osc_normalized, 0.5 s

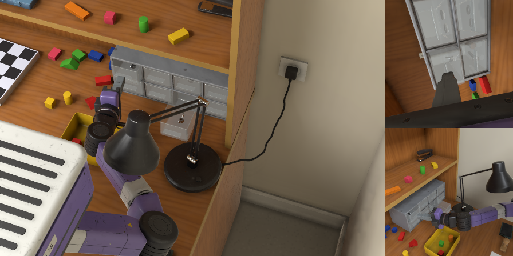R 942 -3 125, 96 19 -21, -20 -4 -98, 0. Camera -154 -639 1605, 55 20 -81, 34 -94 -1

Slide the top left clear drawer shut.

[0.136, 0.005, 0.000, 0.000, 0.000, 0.000, 1.00]
